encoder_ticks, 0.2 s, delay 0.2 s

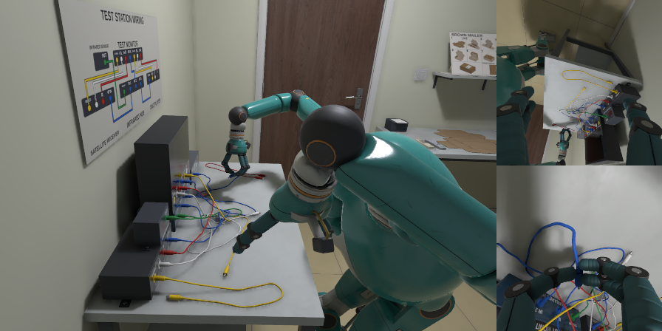R joints 110 99 -82 114 111 -73 -107, 458 -308 97, 2 22 -97, -82 56 11, 4, tips 0 -12 129, 12 8 130, -12 10 131. L joints 144 123 -84 109 -48 102 44, 350 386 298, 12 -41 -90, 96 26 1, 126, tips 0 75 145, 12 -74 147, -12 -74 147. Torso joints 381. Base. Camera 418 820 613, -1 -92 -38, -100 0 4
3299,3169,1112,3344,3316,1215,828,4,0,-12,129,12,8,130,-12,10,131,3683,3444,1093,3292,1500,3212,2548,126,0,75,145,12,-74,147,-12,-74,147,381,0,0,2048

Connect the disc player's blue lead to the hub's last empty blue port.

3279,3071,1103,3265,3181,1273,1267,0,0,-1,122,12,-1,125,-12,-1,125,3683,3444,1093,3292,1500,3212,2548,126,0,75,145,12,-74,147,-12,-74,147,381,0,0,2048
